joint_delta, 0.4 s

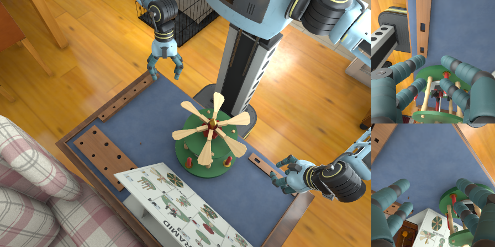R joints 100 46 -113 135 69 -62 -43, 365 -78 171, 23 21 -95, -73 68 -2, 60, tips 19 -38 131, 19 38 131, -19 38 131, -19 -38 131. L joints 91 89 -106 95 -70 79 9, 378 428 152, -9 -35 -93, 99 10 -14, 19, tips 18 18 131, 19 -18 131, -19 -18 131, -19 17 131. Torso joints 755. Base. Camera 727 330 884, -34 -28 -90, -68 73 3

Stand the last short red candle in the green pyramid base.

R584594494400726380231499i500500500m500500500r500500500 L501500501501499501501501t500500500i500500500m500500500r500500500
